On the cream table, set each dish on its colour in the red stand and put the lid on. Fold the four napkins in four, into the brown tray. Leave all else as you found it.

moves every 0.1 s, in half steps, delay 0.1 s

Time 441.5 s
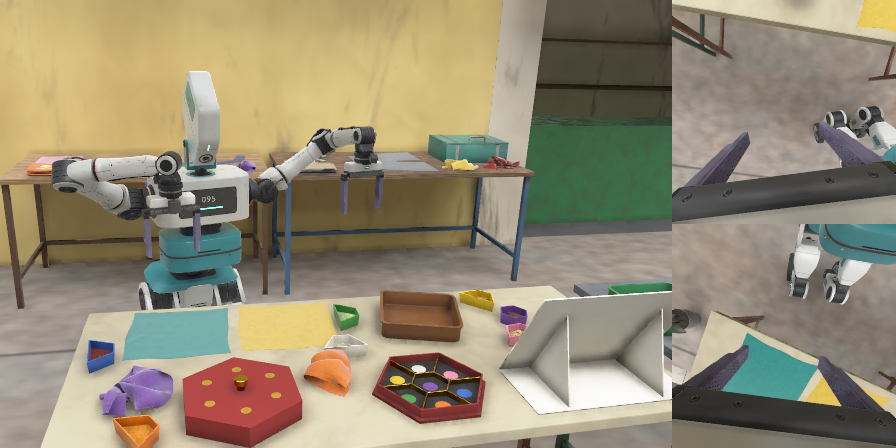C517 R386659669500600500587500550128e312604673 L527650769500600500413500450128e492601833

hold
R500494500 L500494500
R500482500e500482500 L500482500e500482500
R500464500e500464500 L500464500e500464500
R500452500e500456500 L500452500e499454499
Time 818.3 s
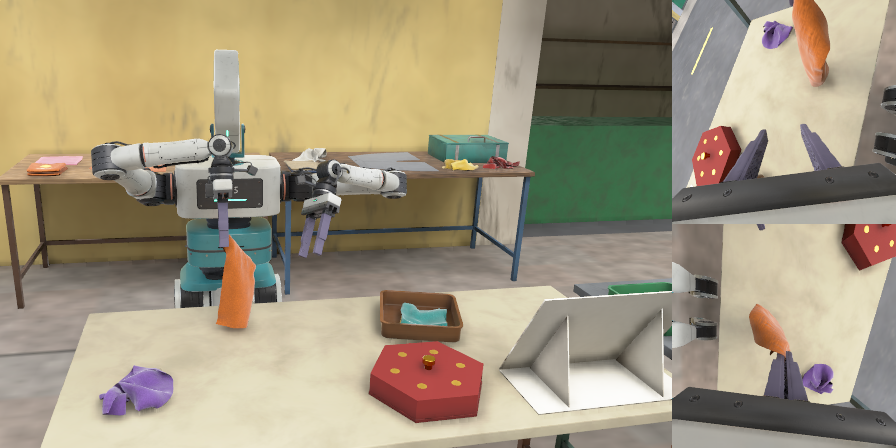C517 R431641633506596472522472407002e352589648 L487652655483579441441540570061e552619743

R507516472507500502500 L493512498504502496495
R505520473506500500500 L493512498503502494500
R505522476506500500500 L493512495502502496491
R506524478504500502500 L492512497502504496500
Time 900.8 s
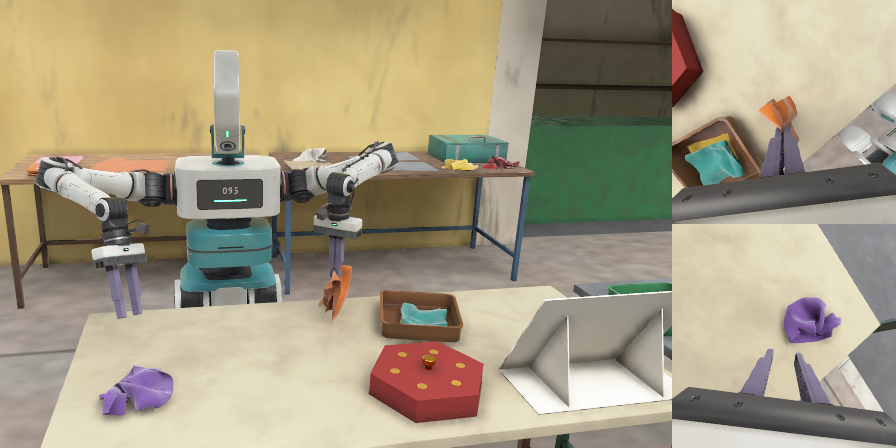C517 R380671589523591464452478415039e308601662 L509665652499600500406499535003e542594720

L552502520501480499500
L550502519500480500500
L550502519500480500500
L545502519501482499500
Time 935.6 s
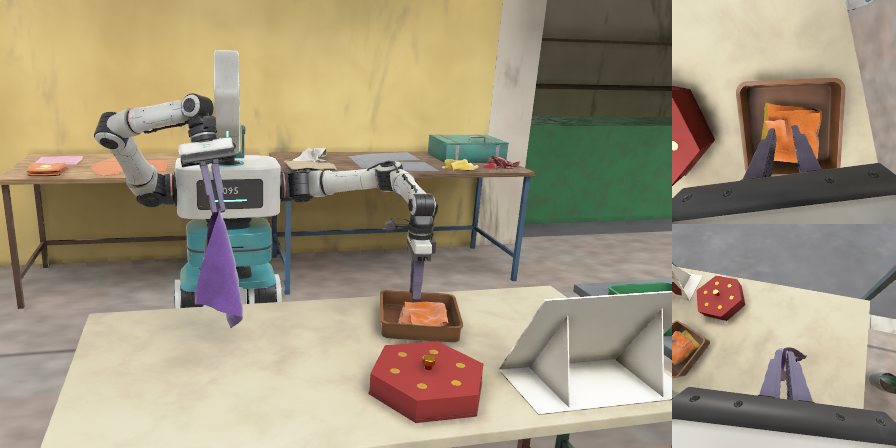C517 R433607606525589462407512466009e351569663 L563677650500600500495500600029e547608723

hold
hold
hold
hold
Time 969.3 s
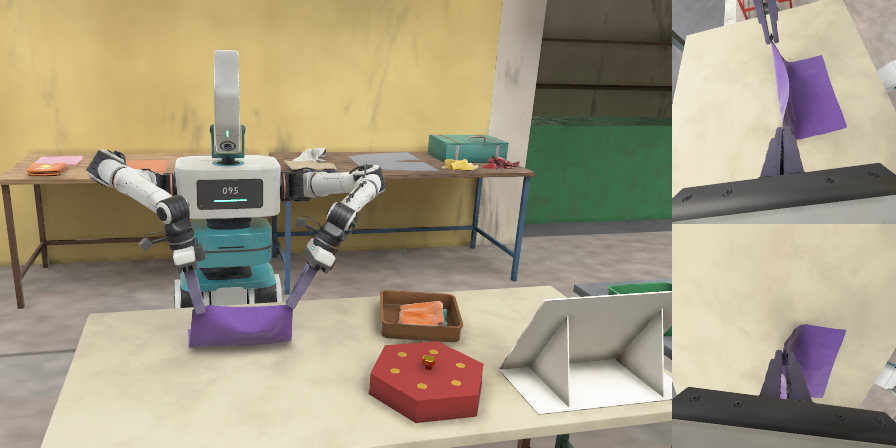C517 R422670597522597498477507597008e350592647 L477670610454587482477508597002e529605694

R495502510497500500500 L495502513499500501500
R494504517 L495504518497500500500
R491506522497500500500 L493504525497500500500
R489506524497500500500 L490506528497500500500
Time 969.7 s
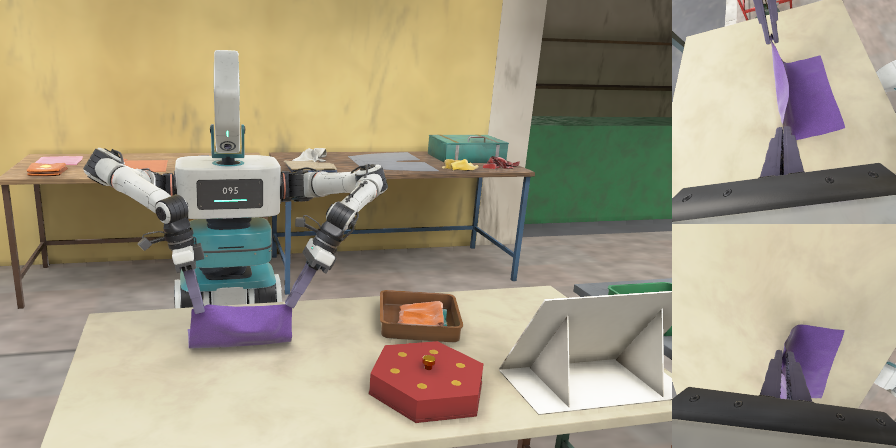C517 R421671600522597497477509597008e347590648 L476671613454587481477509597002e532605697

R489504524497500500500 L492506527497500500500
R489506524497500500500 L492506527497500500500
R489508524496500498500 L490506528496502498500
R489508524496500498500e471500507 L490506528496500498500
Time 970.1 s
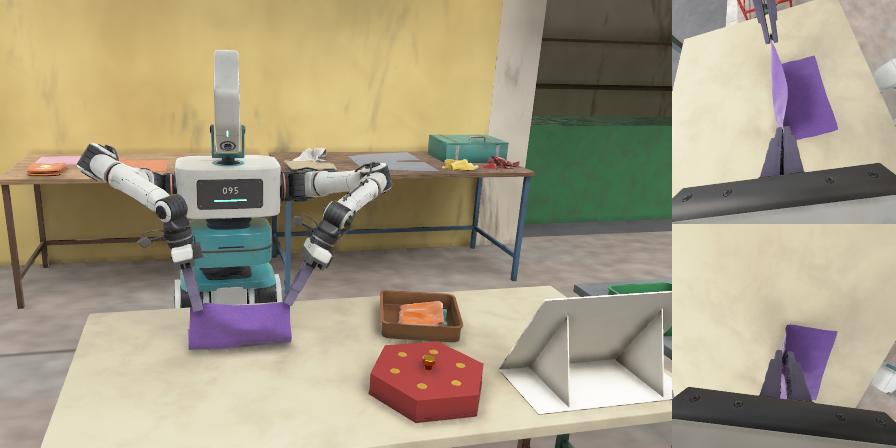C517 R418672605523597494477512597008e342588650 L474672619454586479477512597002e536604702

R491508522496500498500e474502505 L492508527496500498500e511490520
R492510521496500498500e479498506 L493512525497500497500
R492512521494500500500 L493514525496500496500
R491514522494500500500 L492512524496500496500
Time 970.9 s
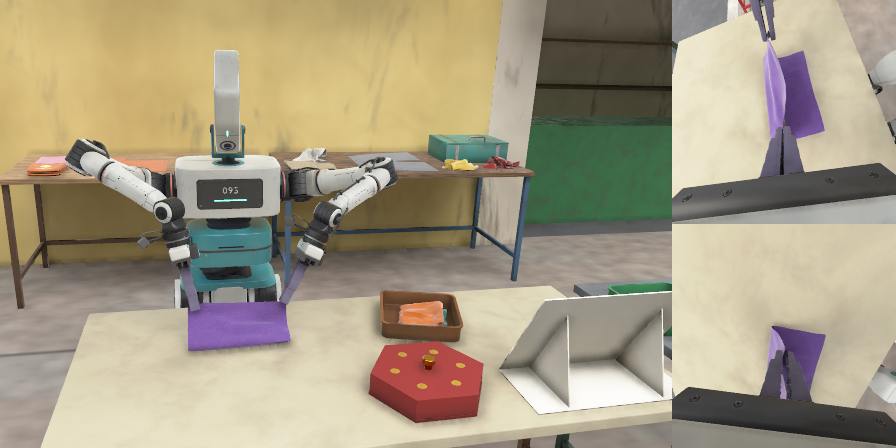C517 R414678615525596486478520596008e334586654 L470677630459587472478520595002e539601709

R492514521494500500500 L493514525496498496500
R494516522494500500500e483508502 L494516522495498494500
R495518521494500500500e475522496 L492518521495500494500
R494520517494500497500e477524496 L494520520495500494500e504504504
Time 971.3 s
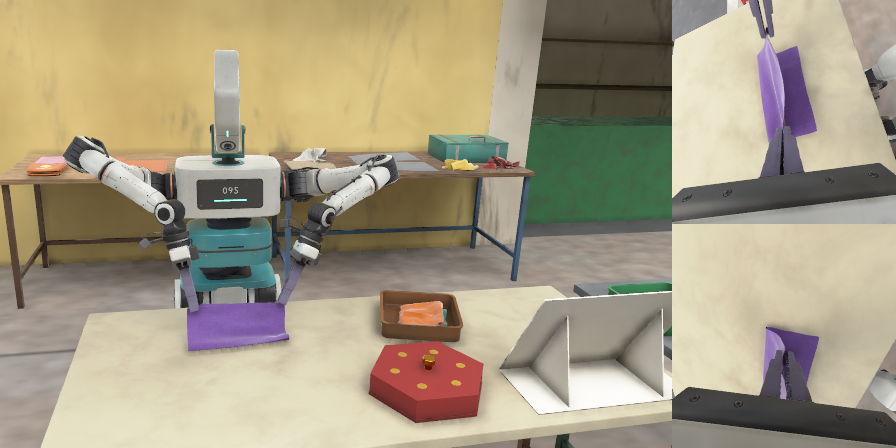C517 R413681620525595481478524595008e330587654 L469681635463588469478524594002e540600711

R494520517493500498500e479524498 L495520518493498493500e506508503
R495522518493500498500e482528495 L494522520493498493500e504510502
R494522517493500498500e483528494 L495522518495500494500e507516502
R494522517493500498500e482532492 L495522518495500494500e504518502
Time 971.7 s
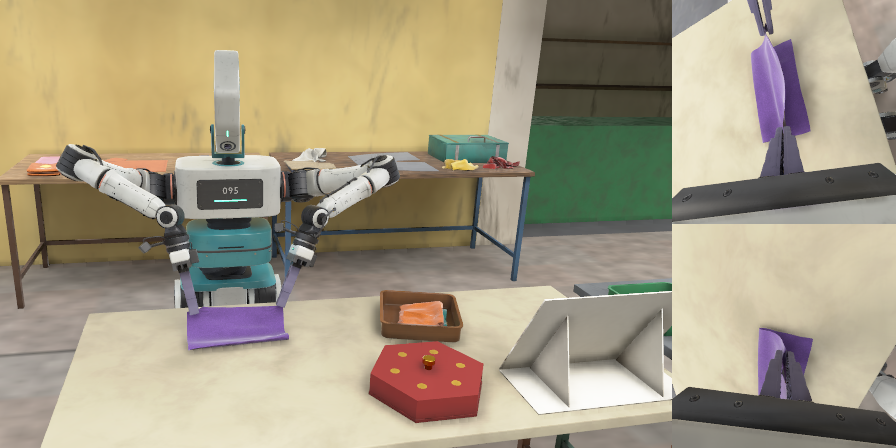C517 R411686623527593476479530593008e326593653 L467685639468588464478530593002e541603712

R499522520494498500500e474564486 L495520515495498494500e503512497
R499520517494498500500e462608483 L495518513495498494500e499506496
R494518508492502500500e465620489 L497518511495498494500
R494520505492502500500e475616496 L497520511495498494500
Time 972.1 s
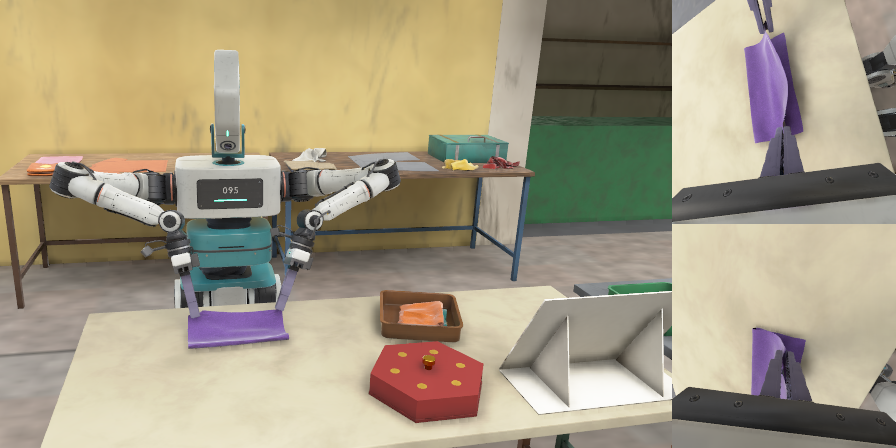C517 R411690627527592472478534591008e319612651 L467690643473587460478535591002e542604711

R497522508493502501500e486610499 L497524511495498494500e500506494
R497526511493502501500e496598504 L497526511495500494500e499514490
R498524510493502501500e500584508 L498524510495500494500e498516489
R498518507493500501500e501558507 L500518508496498496500e500512492
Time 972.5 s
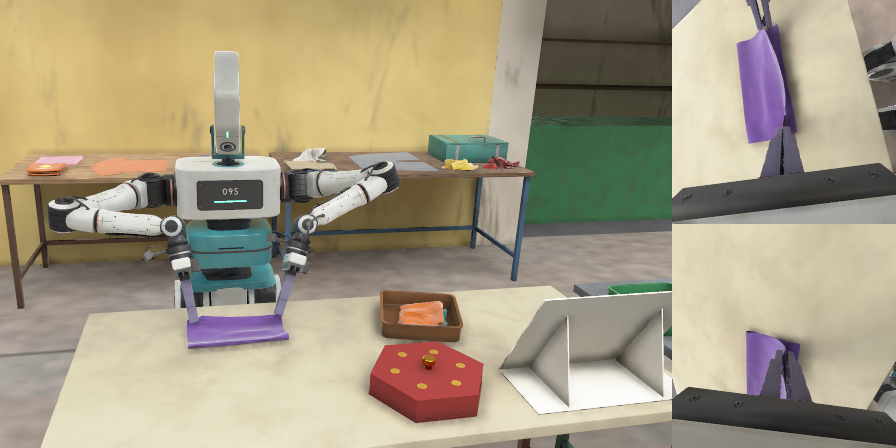C517 R410695629526591466480539590008e317634652 L466695645477587456479540589002e541607709

R500514506496500501500e501534504 L498512504496498498500e500510494
L499506501
hold
hold
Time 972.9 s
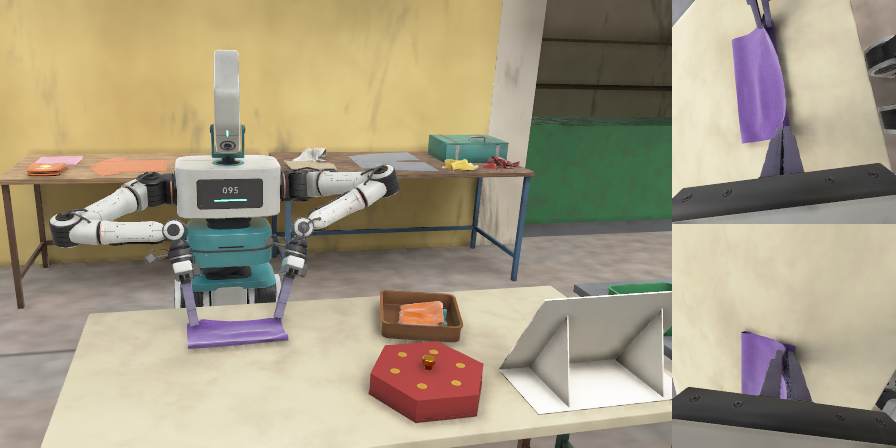C517 R410697630525590464480542589008e318638652 L465697646478586454479542588002e541609709

L500500500
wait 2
R500500500500500500509 L500500500500500500510
L501498499500500500507
R500498497500500500510 L501498499500500500512
R500498497500500500506 L500498497
R500498497500500500509 L500496497500500500519
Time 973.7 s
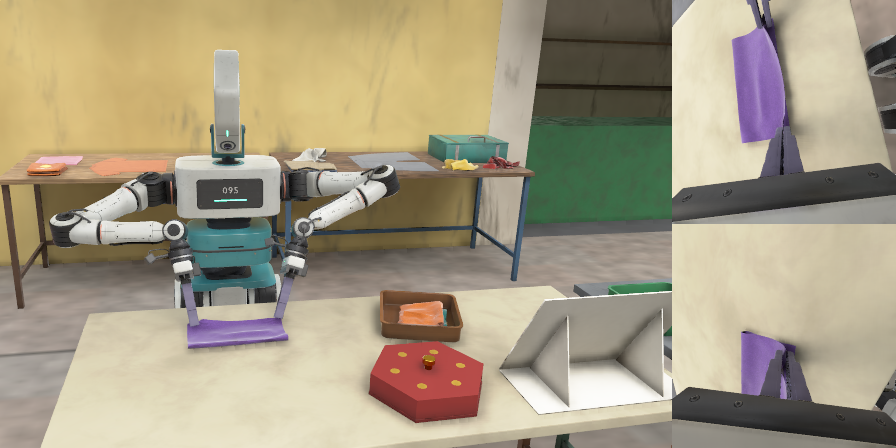C517 R410697629525590464480541589018e318638652 L466697646478586454479542588009e541608709

R500496497
R501496499500500500507 L501496499500500500504
R500494500 L501494499
R500490500500498500500 L501490501
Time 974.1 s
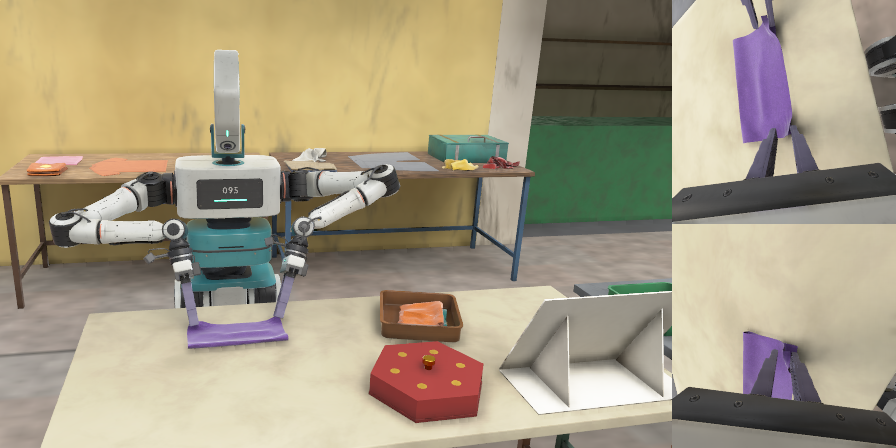C517 R410696629525590464480541589025e318637652 L466696645478586454479542588025e541608709

R497480503503496503500 L503482506
R497472506503494506500 L505474509
R497468508503492506500 L507468510
R495464510505492506500 L504466513500500500503
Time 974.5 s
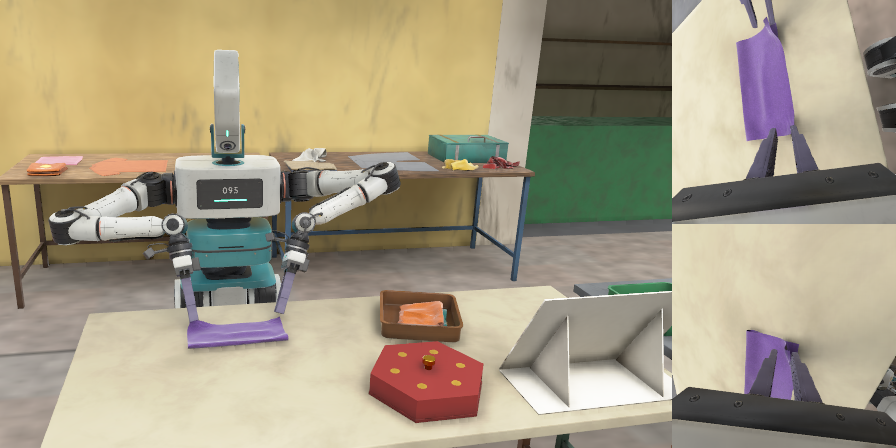C517 R409691630524591466475540588025e318634651 L467692647478586454479542588025e542605713

R493464507505492506500 L503468509503496500500
R491468503503490506503 L500472503506490500504
R486472497500488506500 L493480495508484500500
R482476495498488507506 L489486488511478500500
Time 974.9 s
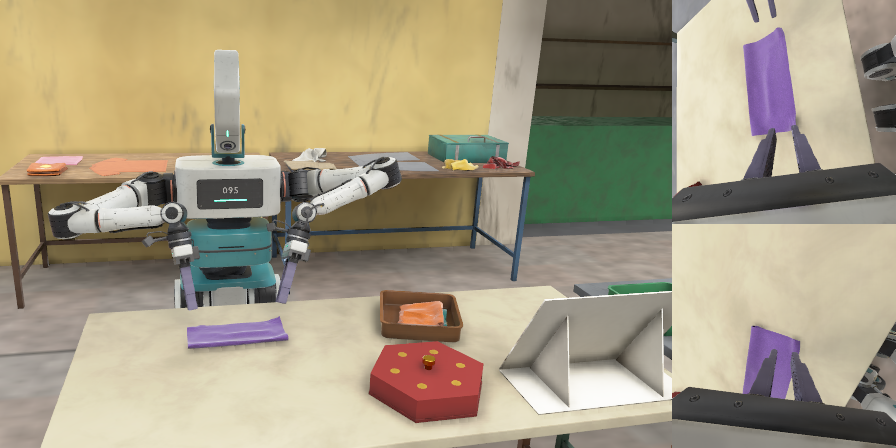C517 R408684631522593470467536587025e317630651 L467685648480587455474540588029e541601713

R483476494498486507500 L486490485513472502500e468472459
R482478492497486506505 L485492484514470503505e465474459
R481480491497486506500 L485492484514470503500e463478460
R482478492497484506500 L485492484514472503500
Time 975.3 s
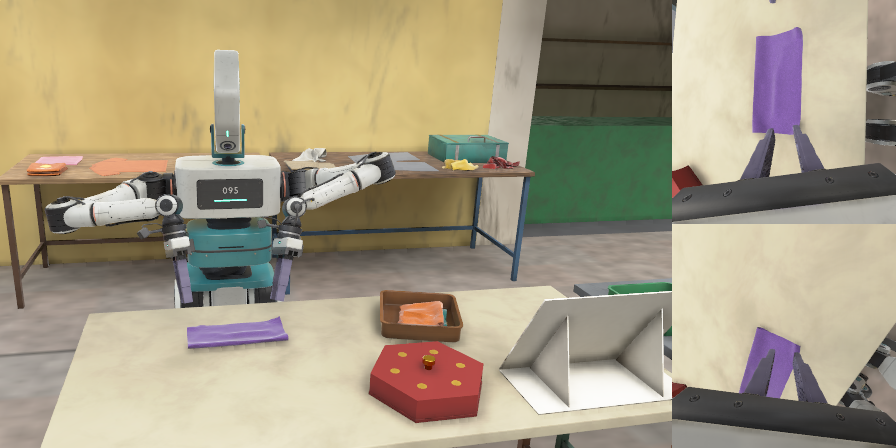C517 R403679629521593470457536583033e315627653 L464683645488591461455530584034e534596704

R482478492498484507500 L485492484514472503500
R482478492498486507504 L485492484515470502504
R482478492497486506500 L484492482515470502500
R479480492497486506500 L482492484514472503500
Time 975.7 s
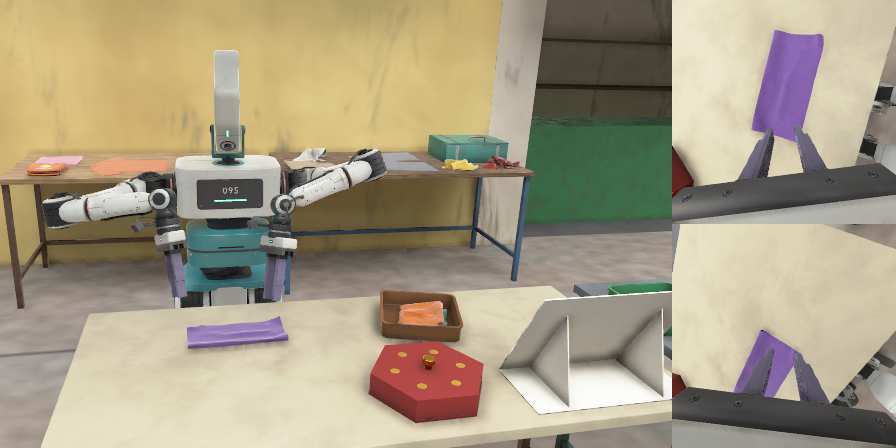C517 R400674628520594471446535576037e312625654 L461681641494595470437520575038e526593696

R481480491495484507500 L484492485513472502500
R481480491495484507505 L484492485513470502503
R479482489498482507500 L481496485511470503500
R478484488498480507503 L481500485510470502500
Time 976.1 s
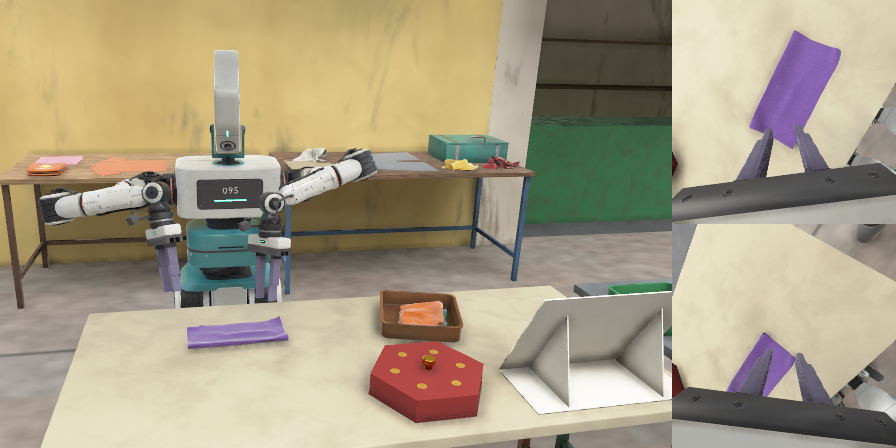C517 R395669626519594471435534568042e309623656 L457679638498598478421511560041e519593690

R476484486498478507500 L479502484508468503500e463494477
R475486485500476508503e488486511 L479504484507468502500
R474488483498476510500e490488510 L479504484507468502500
R474488483497476508503 L479506486506468503503
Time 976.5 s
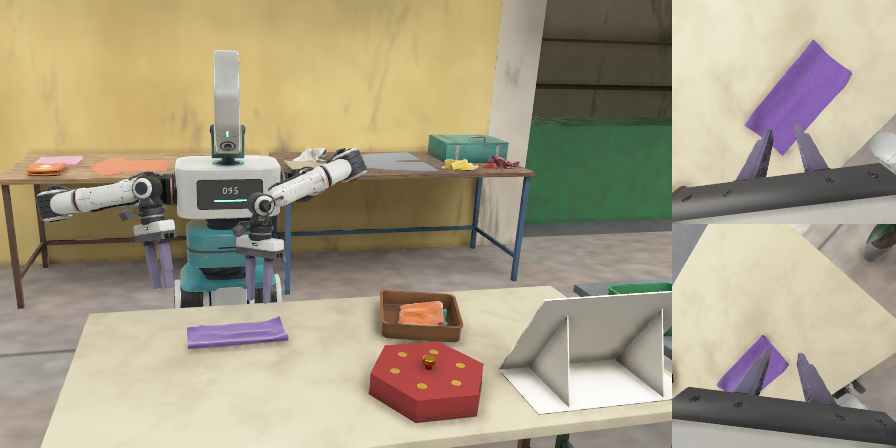C517 R390666623518595474422530555048e307621659 L452680634501599485409507540041e510592685

R475488485498476507500 L478506485506468503500
R475486485498476507500 L478504485508468503500
R474488483498476510500 L478504485508468503500
R474488483498476510505 L478506485507470502500
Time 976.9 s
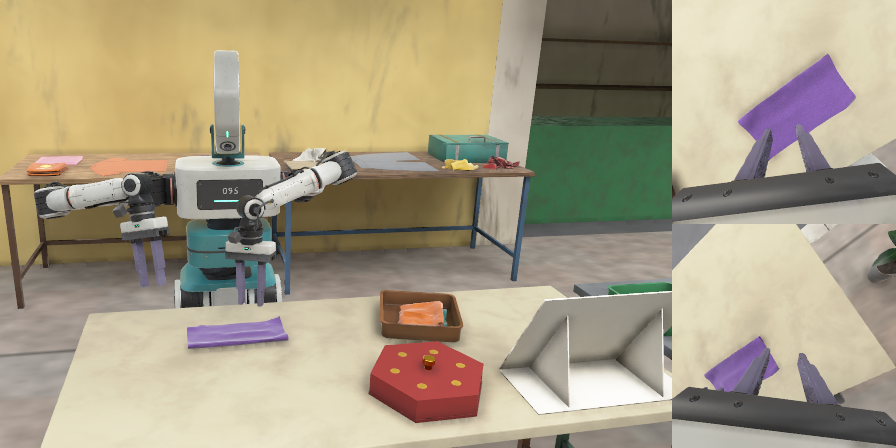C517 R384663619517595475412526539051e305620660 L447681631501600491401503516044e503594680

R474486483498476507500 L478506485506470503500
R472486485498476507503 L478504485506468503500
R475488485497476508500 L478504485507468502500e465504486
R478490485497478508500 L479504486507472502500
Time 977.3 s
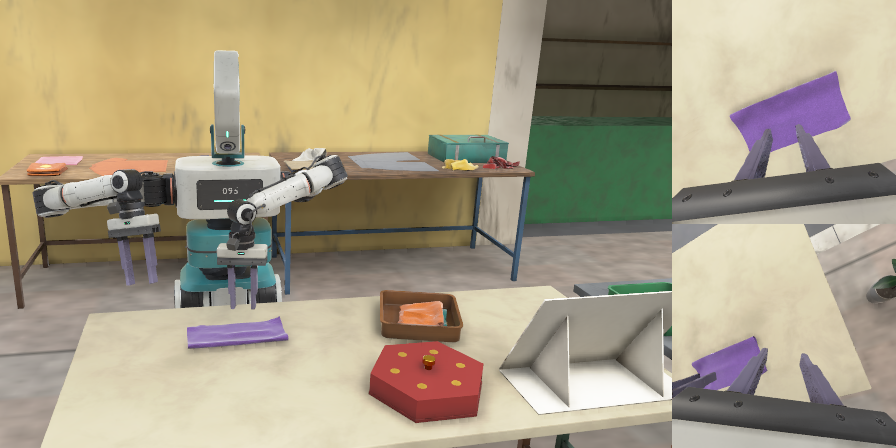C517 R378660616516596477405521521059e303620662 L442682628501600497400501492044e496596677

R482492489498484507500 L483504491504478502500
R489494494501490504500 L489502494501486501500
R494496497 L496500496501494501500
hold
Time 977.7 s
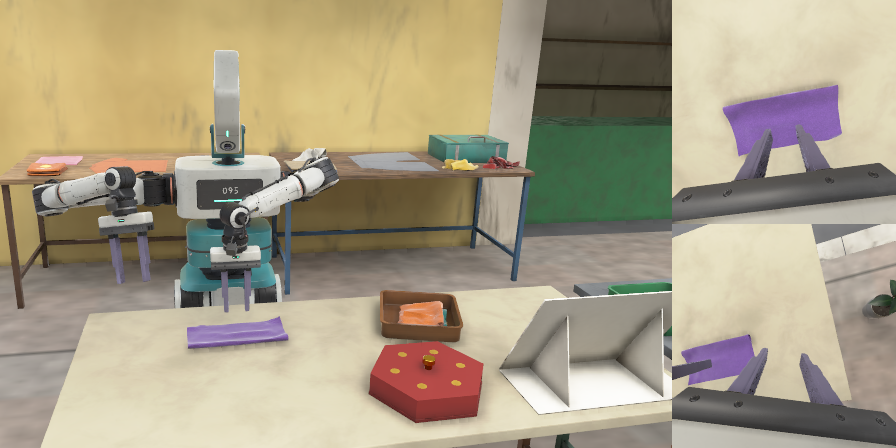C517 R375659614514597479402517511059e303619662 L439682626501600500402501478044e493597675

R500500500499500501500 L500500500500500500500
hold
hold
L500506500
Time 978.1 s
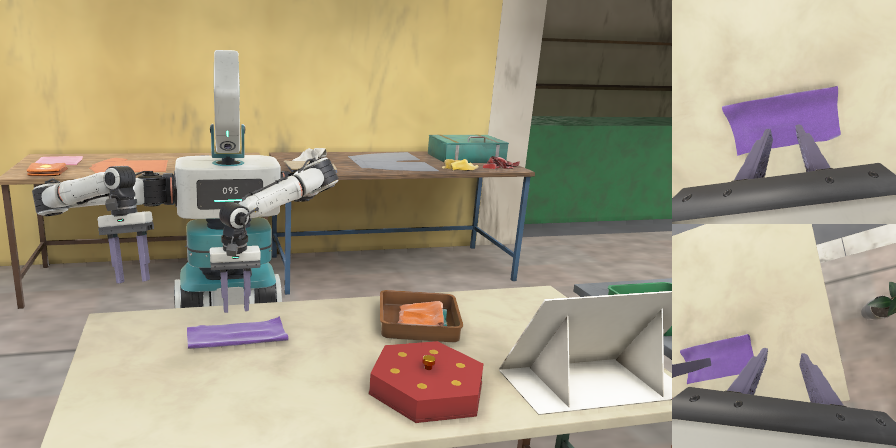C517 R375659614514597478402516510059e303619662 L439682626500600500403501478044e493598675

L500512500500500500503
L500524500500498500500
L499534499
L499540499499498501500
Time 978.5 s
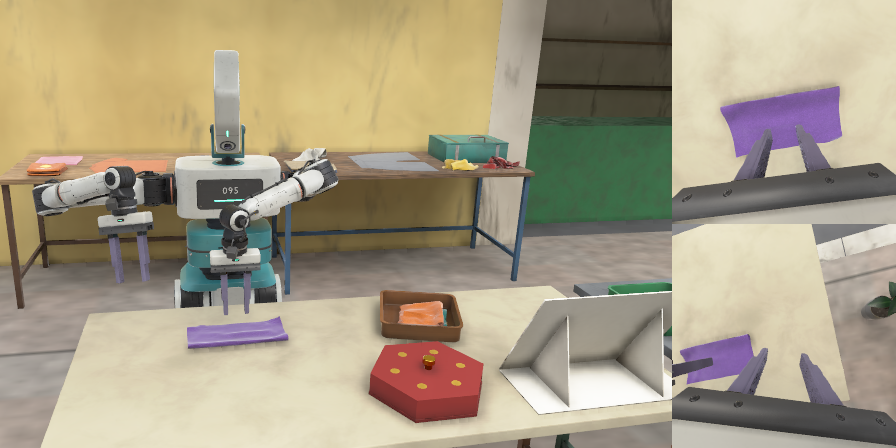C517 R375659614514597478402516510059e303619662 L439686626501600500403501477047e493600674

L499542499499496501500
L500540500
L499534501e493510495
L500528500
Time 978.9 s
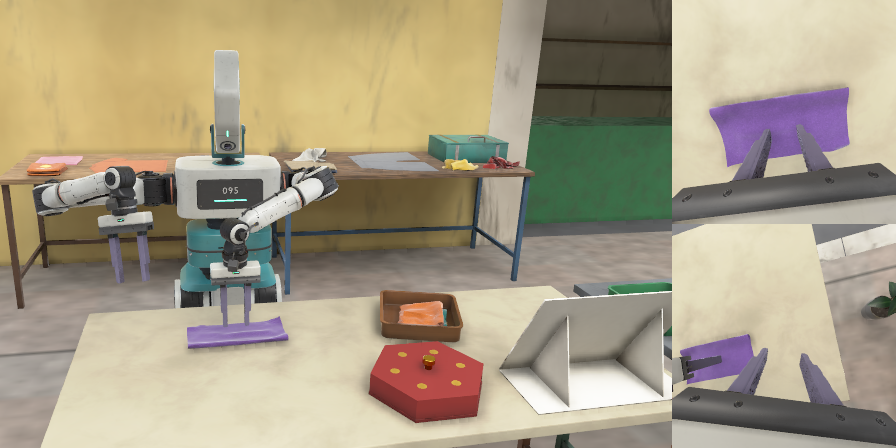C517 R375659614514597478402516510059e303619662 L439695626500600500403500475047e492604673

L500522500
L500518500
L500514500
L500512500
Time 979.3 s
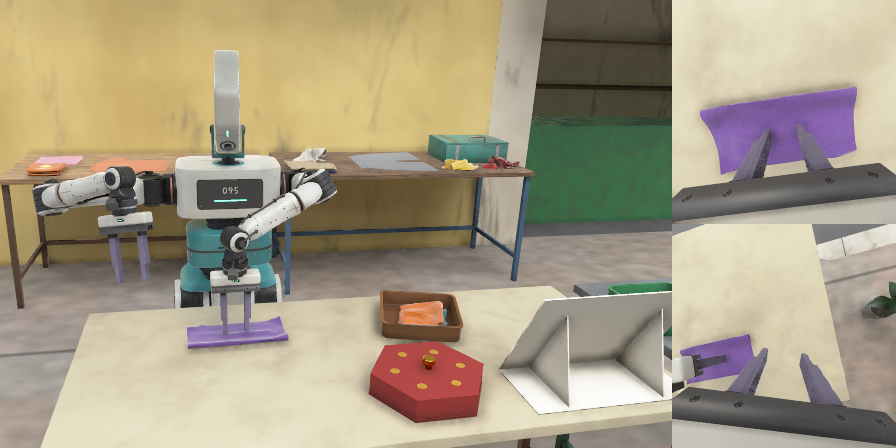C517 R375659614514597478402516510059e303619662 L439700626500600500403500475047e492606672

L500508500
L500504500500500500497
hold
hold
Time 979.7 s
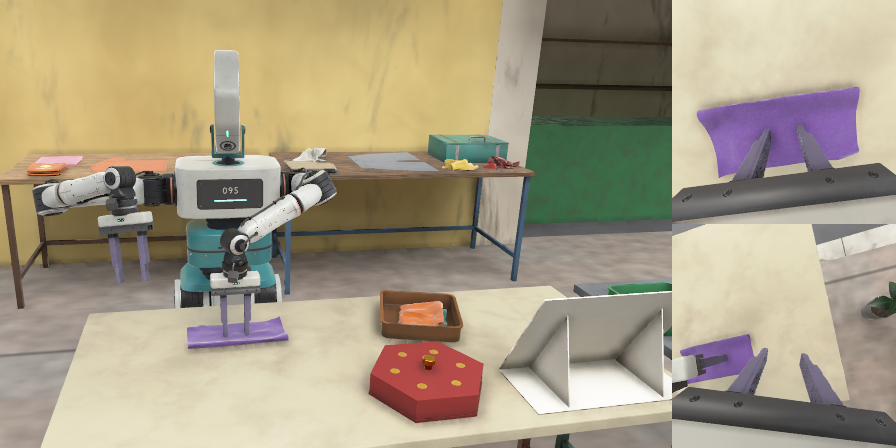C517 R375659614514597478402516510059e303619662 L439701626500600500403500475047e492606672

L500504500500500500509
hold
hold
L500504500500500500497
hold
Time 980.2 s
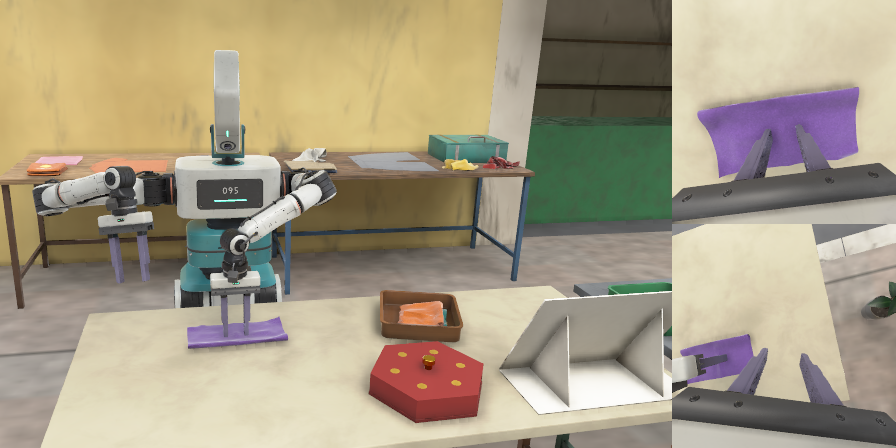C517 R375659614514597478402516510059e303619662 L439701626500600500403500475046e492606672

hold
hold
hold
hold
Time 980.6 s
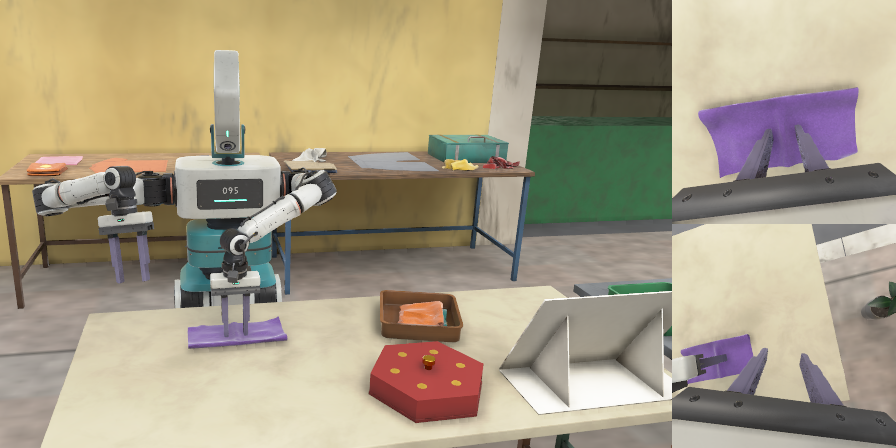C517 R375659614514597478402516510059e303619662 L439701626500600500403500475041e492606672

L501504501500500500496
hold
hold
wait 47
L500504500501500499495
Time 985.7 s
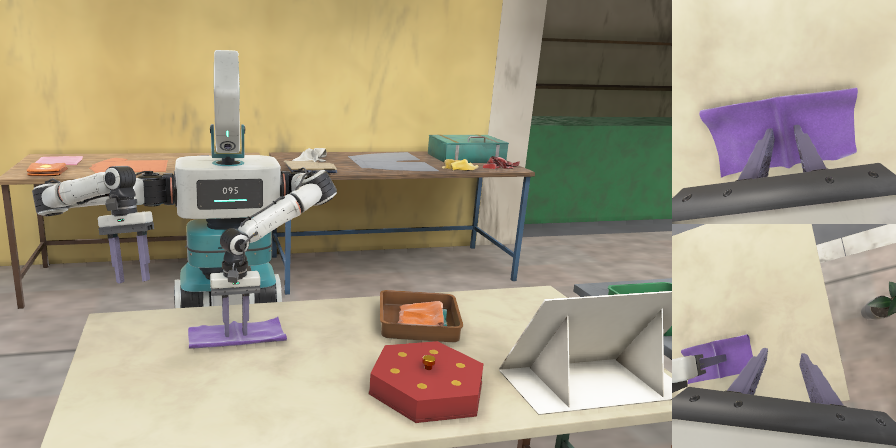C517 R375659614514597478402516510059e303619662 L439701626500600499403500475037e492606672

hold
L501504501500500500500
hold
hold
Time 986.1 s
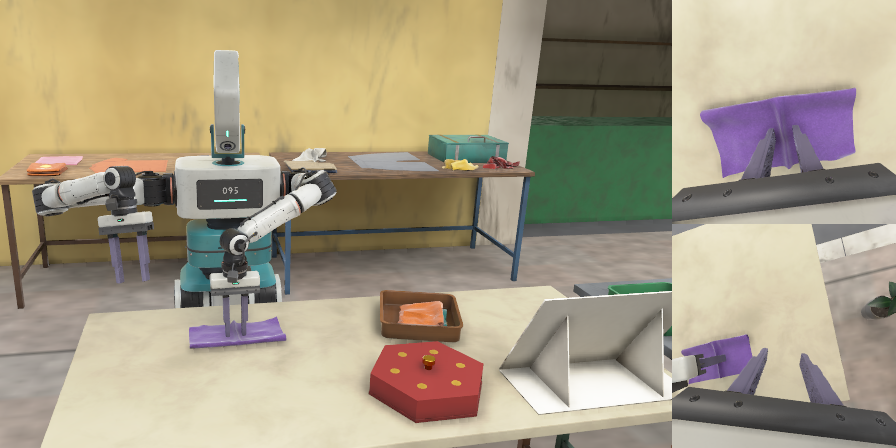C517 R375659614514597478402516510059e303619662 L439701626500600499403500475032e492606672

L501504501500500500495
hold
hold
L500504500501500499495
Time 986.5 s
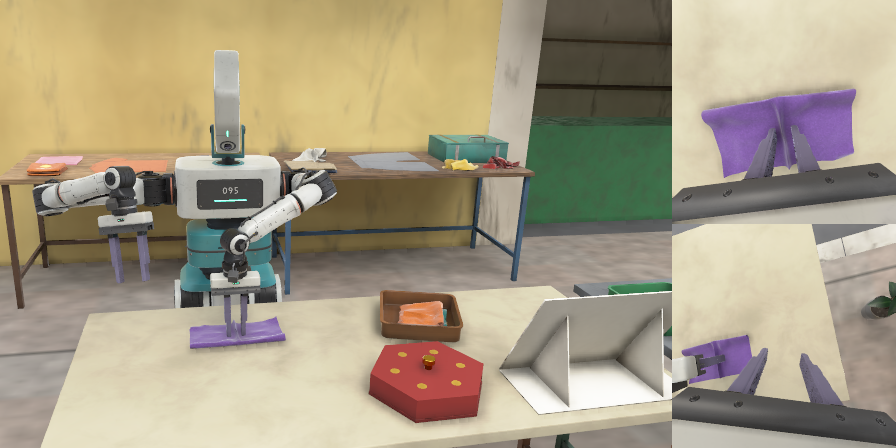C517 R375659614514597478402516510059e303619662 L439701626500600499403500475027e492606672

hold
hold
L501504501500500500495
hold
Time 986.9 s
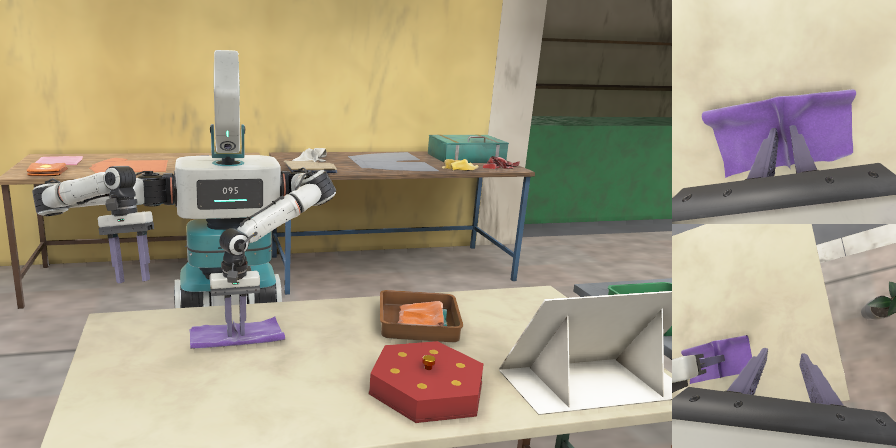C517 R375659614514597478402516510059e303619662 L439701626500600499403500475018e491606672

hold
L501504501500500500495
hold
hold
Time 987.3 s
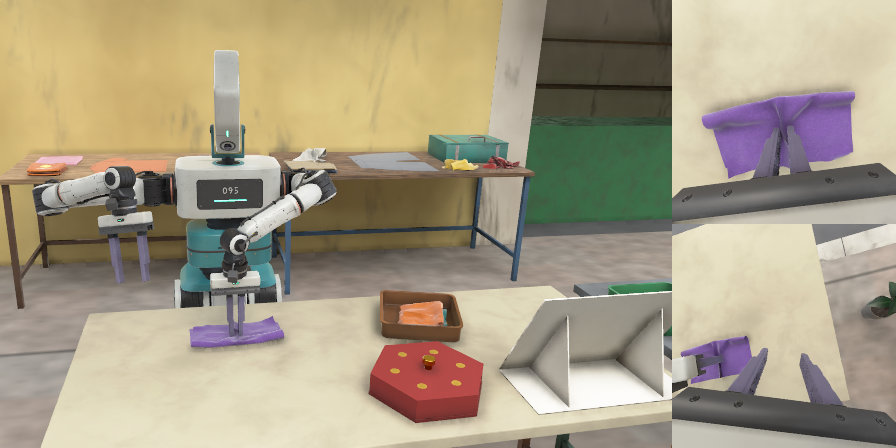C517 R375659614514597478402516510059e303619662 L439701626500600499403500475013e492606672

L500504500501500499493
L500504500501500499493
L500504503501500501495
hold
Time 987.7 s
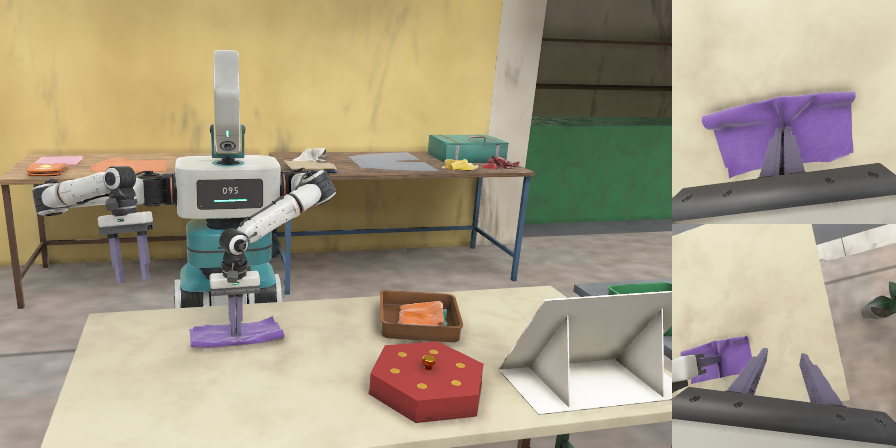C517 R375659614514597478402516510059e303619662 L439701626500600500403500475003e492606672

L500504500500500500500
hold
hold
hold
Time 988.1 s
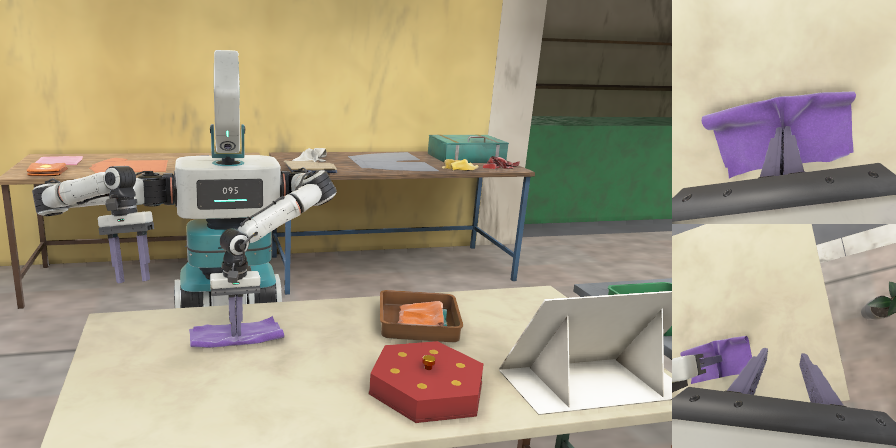C517 R375659614514597478402516510059e303619662 L439701625500600499403500475002e491606672

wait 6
L500502503
L500500503500500500510
L500496500501500501505
L500492500501500501514
L500492500
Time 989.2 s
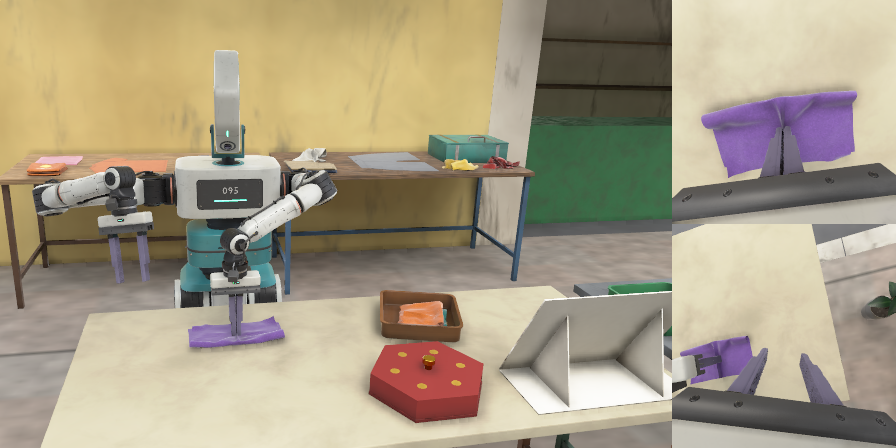C517 R375659614514597478402516510059e303619662 L439700626500600500403500475002e492606672

L500494500500500500529
hold
L500498500
hold
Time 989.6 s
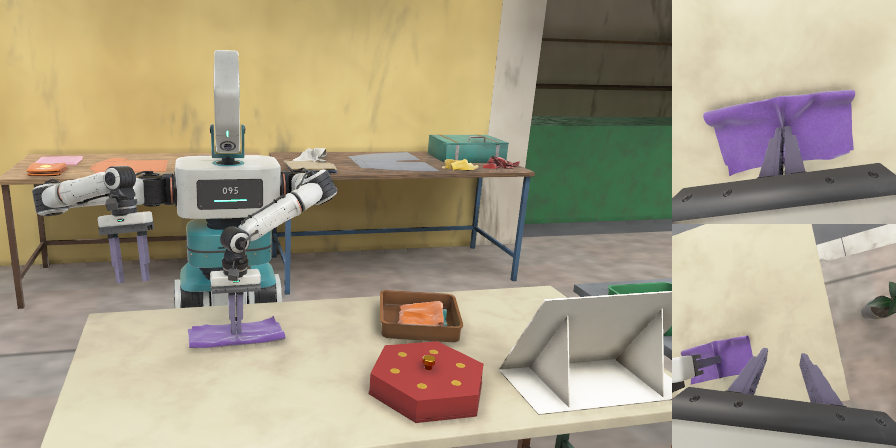C517 R375659614514597478402516510059e303619662 L439699626500600500403500475004e492606672

hold
hold
hold
hold
L500500500500500500513
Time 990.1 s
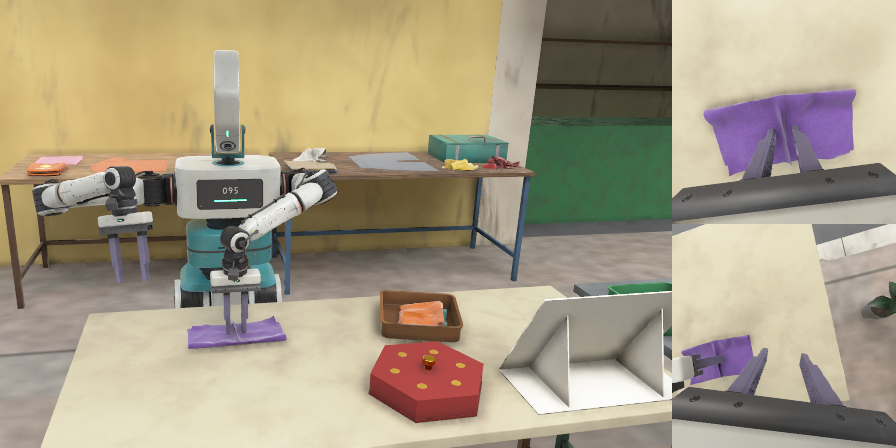C517 R375659614514597478402516510059e303619662 L439699626500600500403500475031e492606672

hold
L500500500500500500506
L499502499
L499506499
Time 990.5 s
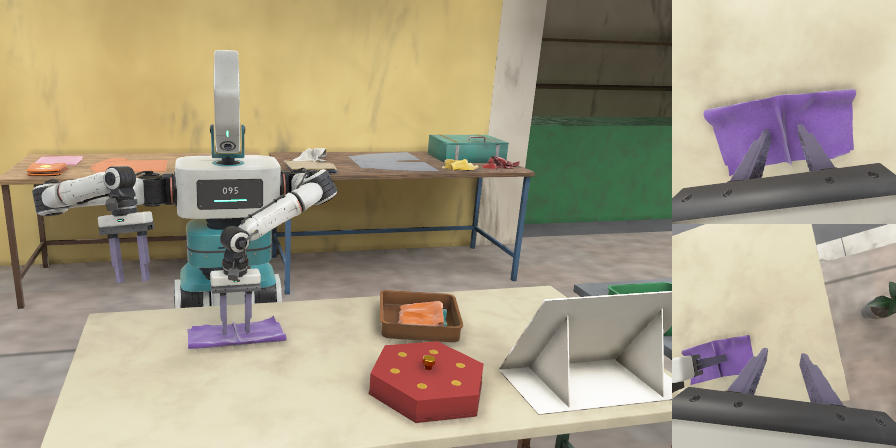C517 R375659614514597478402516510059e303619662 L439699626500600500403500475050e492606672

L500510500
L501510501
L500508500
hold
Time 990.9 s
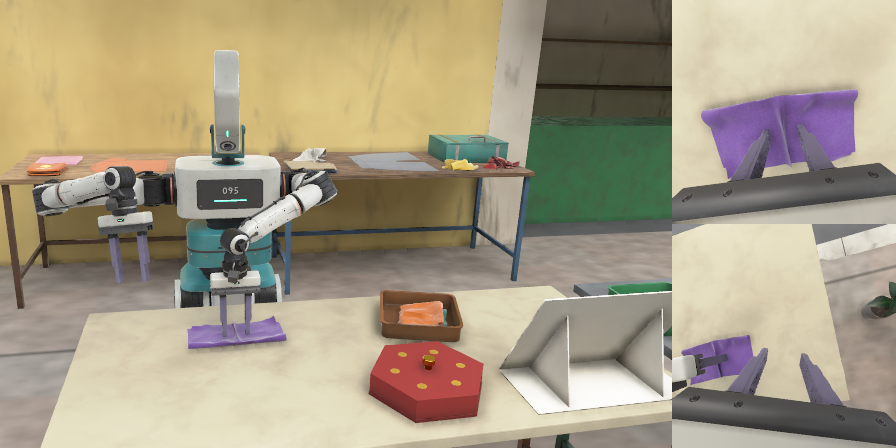C517 R375659614514597478402516510059e303619662 L439701626500600500403500475050e492607672

L500504500
hold
hold
L500504500500500500495
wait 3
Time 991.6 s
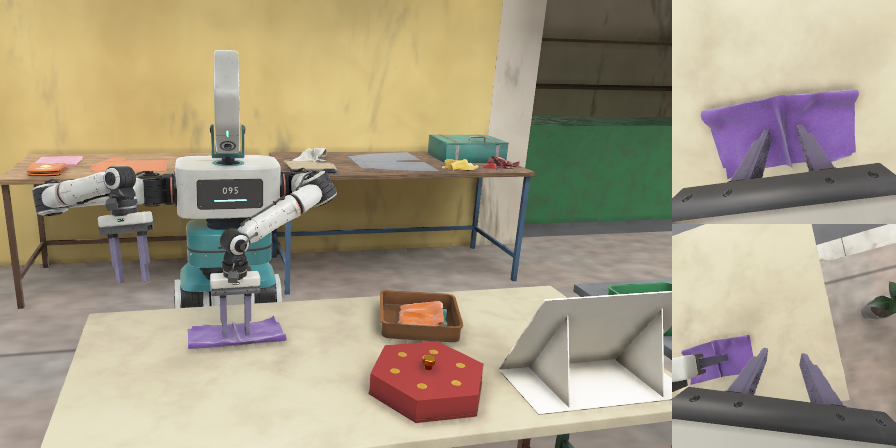C517 R375659614514597478402516510059e303619662 L439701626500600500403500475045e492607672

hold
hold
L500504500500500500494
hold
hold
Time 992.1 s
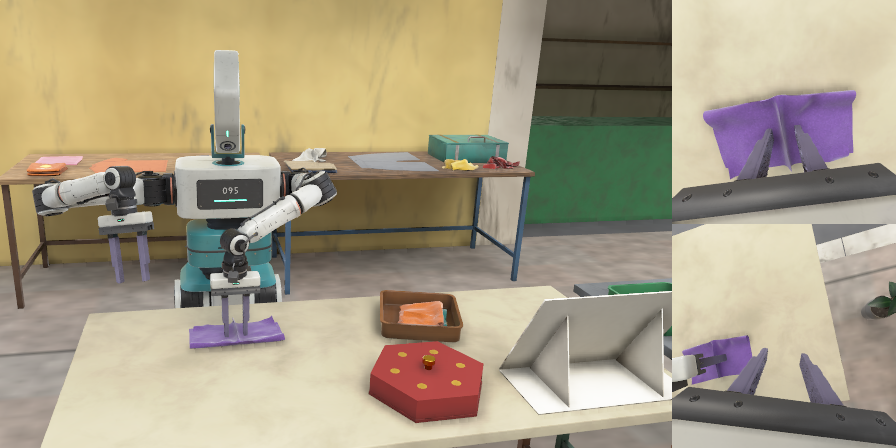C517 R375659614514597478402516510059e303619662 L439701625500600500403500475039e492607672

hold
L501504501500502500495
hold
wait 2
L500504500501500499495
